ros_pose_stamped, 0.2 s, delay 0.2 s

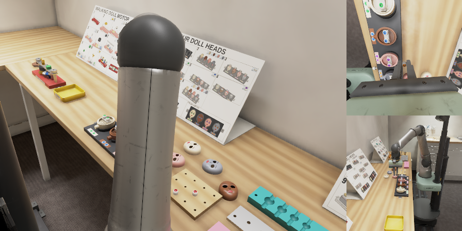R 355 378 92, 0 0 -100, 100 7 0, 12. Base. Camera -97 -204 558, 60 61 -52, 73 -68 5
pose: {position: {x: 0.3552, y: 0.3777, z: 0.0922}, orientation: {x: 0.683, y: 0.730, z: 0.002, w: 0.000}}
gripper: {position: 0.0122}
base: {forward: 0.0000, left: 0.0000, turn_left: 0.000}

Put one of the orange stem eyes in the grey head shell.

pose: {position: {x: 0.3133, y: 0.2958, z: 0.0903}, orientation: {x: 0.703, y: 0.711, z: 0.001, w: 0.000}}
gripper: {position: 0.0003}
